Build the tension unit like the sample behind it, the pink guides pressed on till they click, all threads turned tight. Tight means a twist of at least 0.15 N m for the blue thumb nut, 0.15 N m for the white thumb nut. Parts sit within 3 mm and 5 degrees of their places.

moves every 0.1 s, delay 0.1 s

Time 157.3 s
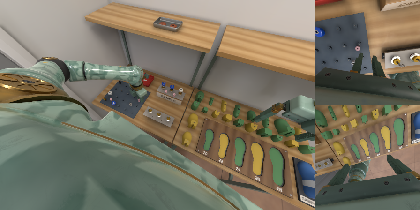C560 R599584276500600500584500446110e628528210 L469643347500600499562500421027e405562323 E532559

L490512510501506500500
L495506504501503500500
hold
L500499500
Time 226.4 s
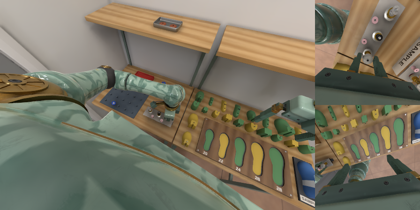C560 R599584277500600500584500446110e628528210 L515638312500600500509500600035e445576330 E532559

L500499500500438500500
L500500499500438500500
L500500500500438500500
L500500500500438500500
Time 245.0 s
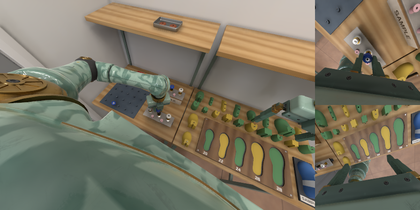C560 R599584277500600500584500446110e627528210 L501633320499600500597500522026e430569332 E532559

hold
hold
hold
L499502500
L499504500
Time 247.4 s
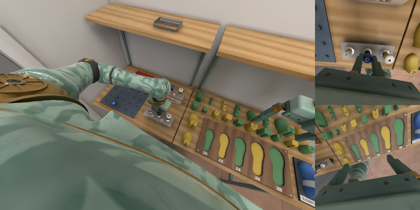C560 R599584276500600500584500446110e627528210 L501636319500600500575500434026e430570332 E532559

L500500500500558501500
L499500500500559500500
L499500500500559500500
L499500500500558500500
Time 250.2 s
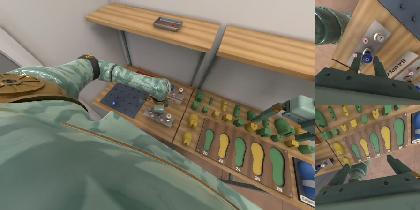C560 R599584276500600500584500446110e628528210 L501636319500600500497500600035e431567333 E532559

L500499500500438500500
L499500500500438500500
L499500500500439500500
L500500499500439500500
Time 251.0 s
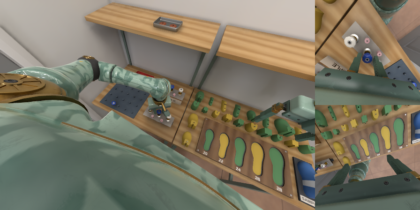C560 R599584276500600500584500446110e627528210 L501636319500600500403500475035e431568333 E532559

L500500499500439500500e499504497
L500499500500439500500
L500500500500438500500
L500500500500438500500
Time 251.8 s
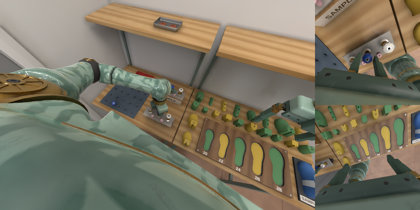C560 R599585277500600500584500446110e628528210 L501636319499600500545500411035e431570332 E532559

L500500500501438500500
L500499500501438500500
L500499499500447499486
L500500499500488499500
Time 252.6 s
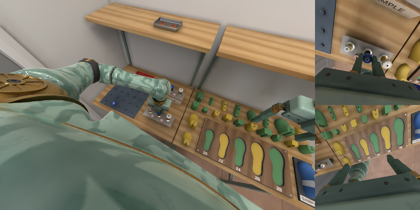C560 R600585277500600500584500446110e628528210 L501636319500600500585500447026e431569332 E532559

L499500500500562501500e500502500
L499500500500561501500
L499500500500561500500
L499500500500562500500
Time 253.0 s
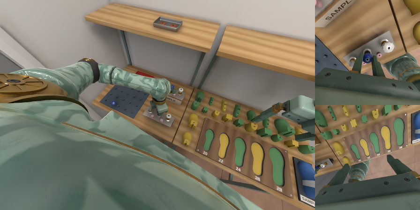C560 R599584276500600500584500446110e627528210 L501636319500600500512500401026e430569332 E532559

L499500500500562501500
L499500500500562501500
L499500500500562501500
L499500500500562500500
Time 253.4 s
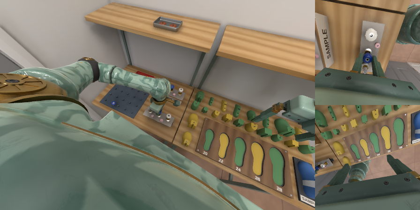C560 R599584276500600500584500446110e627528210 L501636319500600500430500429026e431569332 E532559

L499500500500561500500
L499500500500561501500
L499500500500562501500
L499500500500562500500
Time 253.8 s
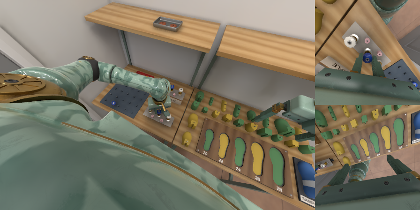C560 R599584276500600500584500446110e627528210 L501636319500600500400500498026e431568333 E532559

L499500500500562500500
L500500500500562500500
L500500500500562500500
L500500500500561500500
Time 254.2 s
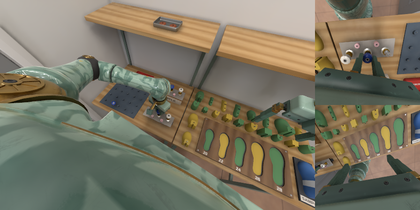C560 R599584276500600500584500446110e627528210 L501636319500600500437500577026e431567333 E532559

L500500500500562500500
L500500500500562500500
L500500500500558500500
L500500500500537500500
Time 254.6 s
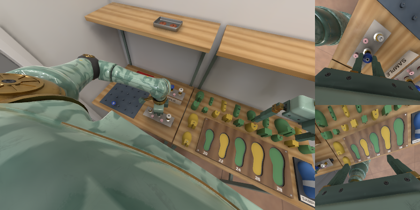C560 R599584276500600500584500446110e628528210 L501636319500600500531500595026e432566334 E532559

L500500500500514500500
hold
hold
L500500500500475500510
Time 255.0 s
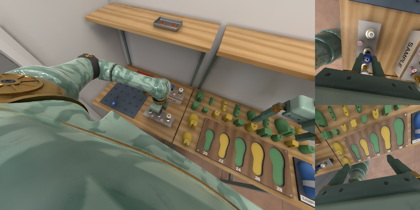C560 R599584276500600500584500446110e628528210 L501636319500600500551500586026e432566334 E532559

L500500500500450500509
L500500499500439500500
L499500499501439500500e499504497
L499499500501439500500
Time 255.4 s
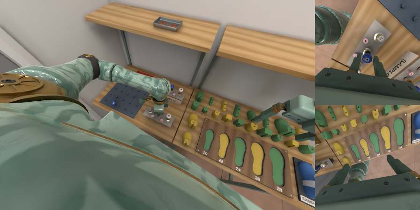C560 R599584276500600500584500446110e627528210 L501636319500600500497500600035e432567333 E532559

L500500500500438500500
L500500500500438500500
L500500499500438500500
L500499499500438500500
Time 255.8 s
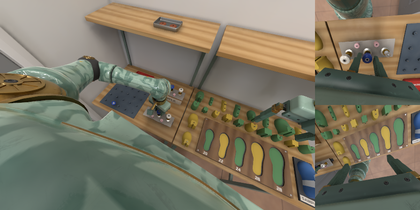C560 R599584276500600500584500446110e628528210 L501637319500600500414500551035e431568332 E532559

L500499500500438500500
L500500500500439500500
L500500500501439500500
L500500499501438500500
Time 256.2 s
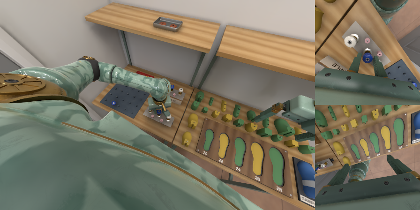C560 R599584276500600500584500446110e628528210 L501637319500600500406500465035e431568332 E532559

L500499499500438500500
L499499500500439500500
L499500500500439500500
L500500499500438500500
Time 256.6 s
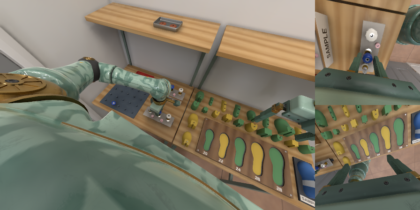C560 R599584277500600500584500446110e628528210 L501636319499600500469500405035e431569332 E532559

L500500499500438500500
L500500500500438499500
L500500500500438499500
L500499500500438500500
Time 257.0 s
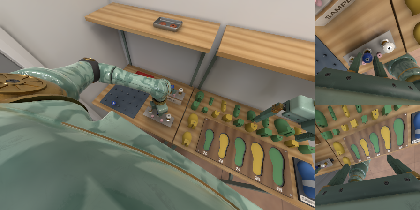C560 R599584277500600500584500446110e627528210 L501637319500600500555500416035e431569332 E532559

L500499500500439500500e500504498
L500499500500439500500
L499500499500446500486
L500500499500488500500
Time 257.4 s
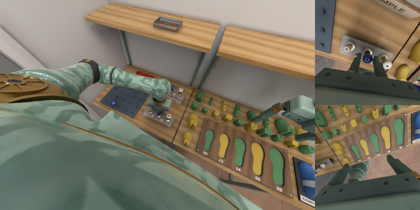C560 R599584276500600500584500446110e627528210 L501636319500600500598500479035e430570331 E532559

L500500499500533500500
L500500500500557500500
L500500500500562500500
L499500500500562500500
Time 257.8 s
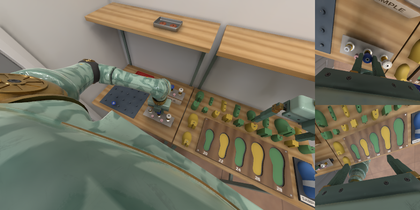C560 R599584276500600500584500446110e628528210 L501636319500600500585500447027e431570331 E532559

L499500500500562500490
L499500500500562500500
L500500500500562500500
L500500500500561500500
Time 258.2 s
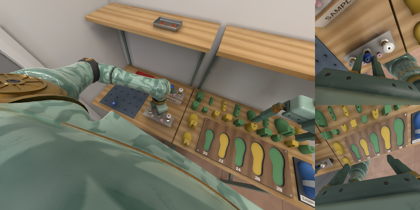C560 R599584276500600500584500446110e627528210 L501636319500600500512500401026e431569332 E532559

L500500500500561500500
L499500500500562500500
L499500500500562501500
L499500500500562501500
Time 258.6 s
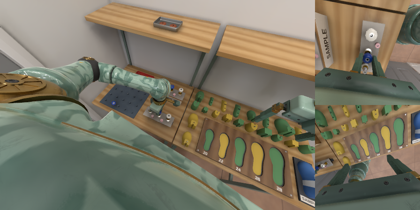C560 R599584276500600500584500446110e627528210 L501636319500600500439500421026e431569332 E532559

L499500500500562501500
L499500500500562501500e500501499
L499500500500561501500
L499500500500561501500
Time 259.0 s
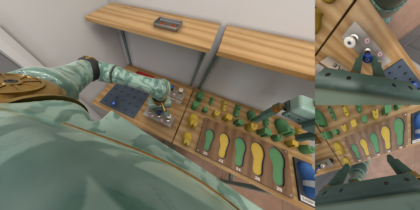C560 R599584276500600500584500446110e627528210 L501637319500600500401500510026e431569332 E532559

L499500500500562501500
L499500500500562501500
L499500500500562501500
L500500500500562501500
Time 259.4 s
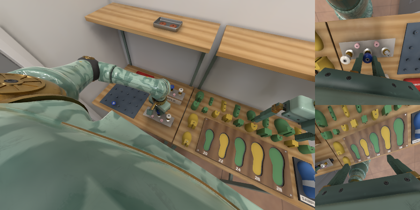C560 R599585277500600500584500446110e627528210 L501637319500600500445500584026e431568333 E532559

L500500500500562500500
L500500500500562500500
L499500500500558500500
L499500500500537500500
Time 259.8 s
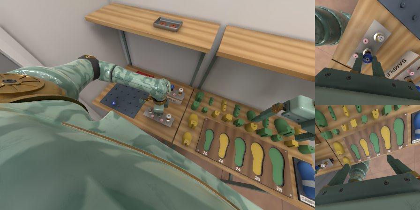C560 R599584277500600500584500446110e628528210 L501637319500600500531500595026e432567333 E532559

L499500500500514500500
hold
hold
L500500500500475500510
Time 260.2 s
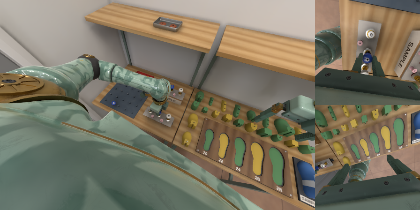C560 R599585277500600500584500446110e627528210 L501637319500600500551500586026e431567333 E532559

L500500500500450500509
L500499499500439500500
L500499499501438500500
L500500500501438500500
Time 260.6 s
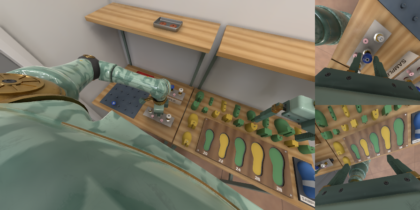C560 R600584276500600500584500446110e628528210 L501637319500600500497500600035e432567333 E532559

L500500500500438500500
L499500499500439500500
L499500499500439500500
L500499500500438500500
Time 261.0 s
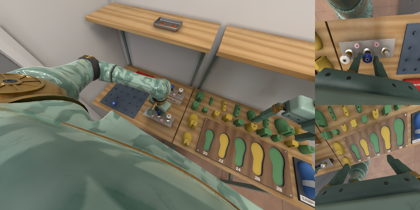C560 R599584277500600500584500446110e628528210 L501637319499600500420500560035e431568333 E532559

L500499500500438500500e499504498
L500500500501438500500
L500500499501438500500
L500499499500439500500
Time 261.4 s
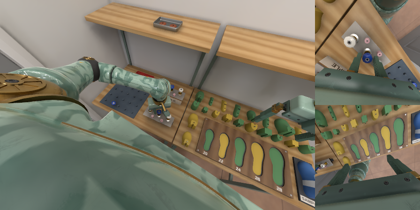C560 R599584276500600500584500446110e628528210 L501637319500600500407500465035e431569332 E532559

L500500499500439500500
L500500500500438500500
L500500500500438500500
L500499500500438500500
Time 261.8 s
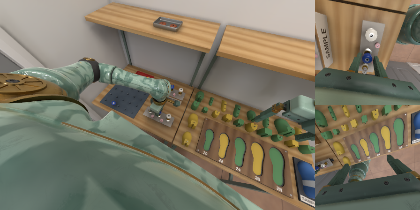C560 R599584276500600500584500446110e628528210 L501637319499600500469500405035e431569332 E532559

L500499500500438500500
L500500500500438500500
L499500500500439500500
L499500499501439500500
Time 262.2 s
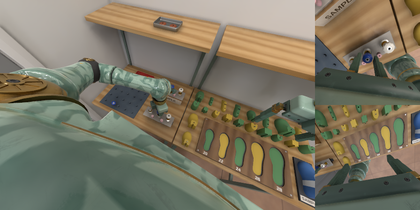C560 R599584276500600500584500446110e628528210 L501637319499600500555500416035e431570332 E532559

L500499499501438500500
L500499500500438499500
L500500500500447499485
L500500500500488500500
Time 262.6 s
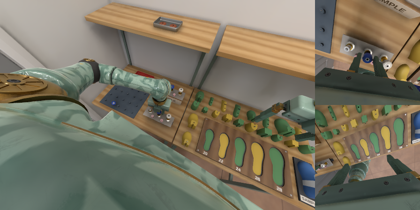C560 R599584276500600500584500446110e627528210 L501636319500600500599500489035e430570331 E532559

L500500500500533500500e500502499
L500500500500557500500
L499500500500562500493
L499500500500562500504
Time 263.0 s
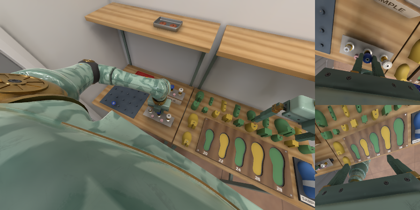C560 R599584276500600500584500446110e628528210 L501637319500600500585500447025e430570331 E532559

L499500500500562501500
L499500500500561501500
L499500500500561500500
L499500500500562500500
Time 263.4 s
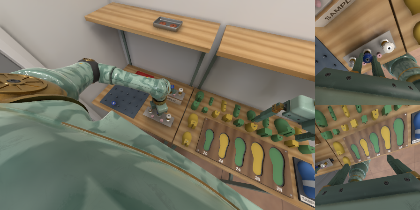C560 R599584276500600500584500446110e628528210 L501637319500600500512500401025e431569332 E532559

L499500500500562500500
L499500500500562500500
L499500500500562500500
L499500500500562500500
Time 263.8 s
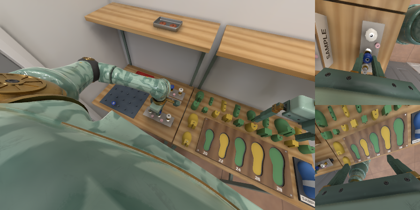C560 R599584276500600500584500446110e627528210 L501637319500600500430500429025e431569332 E532559

L499500500500561500500
L499500500500561500500
L499500500500562500500
L500500500500562500500
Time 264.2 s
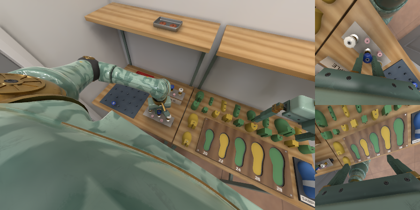C560 R599584276500600500584500446110e627528210 L501637319500600500400500510025e431568333 E532559

L500500500500562500500
L500500500500562500500
L500500500500562500500
L499500500500561500500
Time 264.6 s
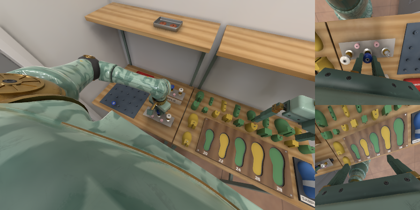C560 R599584276500600500584500446110e628528210 L501637319500600500437500577025e432567333 E532559

L499500500500561500500e499501499
L500500500500562500500
L500500500500558500500
L500500500500537500500
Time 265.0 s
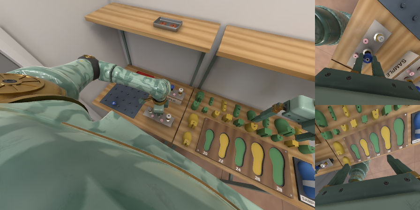C560 R599584276500600500584500446110e627528210 L501637319500600500520500598025e431567333 E532559

L500500500500514500500
hold
L500500500500500500500
L500500500500496500510
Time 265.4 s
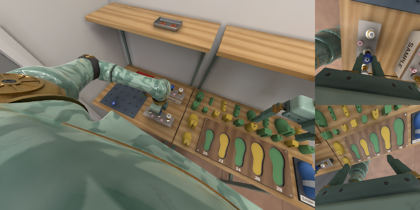C560 R599584276500600500584500446110e628528210 L501637319500600500551500586025e432567333 E532559

L500500500500476500500
L500500499500453500500
L499499499500441500500
L499499499500439500500
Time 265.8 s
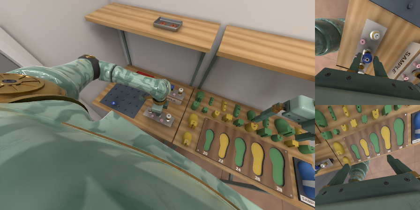C560 R599584276500600500584500446110e627528210 L501637319500600500508500600035e431567333 E532559

L500500500500439500500
L500500500500439500500
L500500500500439500500
L499500499500439500500
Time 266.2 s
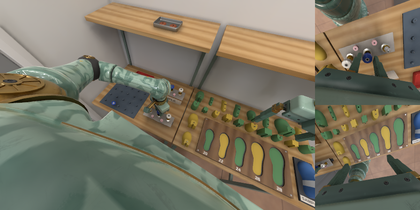C560 R599584276500600500584500446110e628528210 L501637319500600500436500577035e431568333 E532559

L500500499501439500500
L500499500501439500500
L500499500500439500500
L500499500500439500500
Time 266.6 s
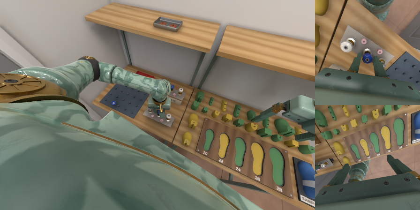C560 R599584276500600500584500446110e628528210 L501637319500600500401500488035e431568332 E532559

L500500500500439500500
L500500499500440500500
L500500499500439500500e498504497
L500500500500439500500
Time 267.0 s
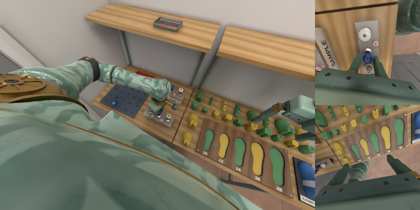C560 R599584276500600500584500446110e628528210 L501637319500600500446500416035e431569332 E532559

L499500500500439500500
L500499500500439500500
L500499499500439500500
L500500499500439500500
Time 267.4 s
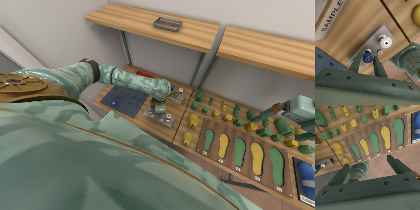C560 R600585277500600500584500446110e628528210 L501637319500600500531500405035e431570331 E532559

L500500500500439500500
L500500500500439500500
L499499500500439500500
L499499500501447500486
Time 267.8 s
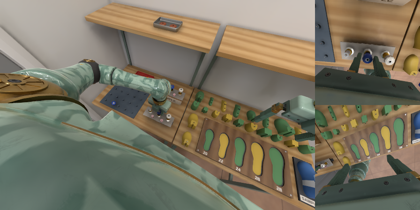C560 R599585277500600500584500446110e628528210 L501637319499600500593500464035e431570331 E532559

L500500500501488500500
L500500499500533500500
L500500499500557500500
L499500499500561500500
